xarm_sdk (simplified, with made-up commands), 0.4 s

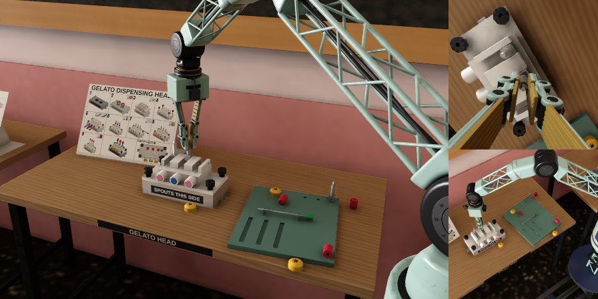R 817 -558 179, 0 0 -100, -64 -77 0, 12. Base. Camera 206 712 765, 32 -86 -40, -93 -36 2
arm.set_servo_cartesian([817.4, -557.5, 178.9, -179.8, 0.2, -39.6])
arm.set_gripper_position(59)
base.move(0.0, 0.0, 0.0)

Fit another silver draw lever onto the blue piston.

arm.set_servo_cartesian([817.4, -557.6, 169.3, -179.8, 0.1, -39.6])
arm.set_gripper_position(36)
base.move(0.1, -0.1, 0.0)
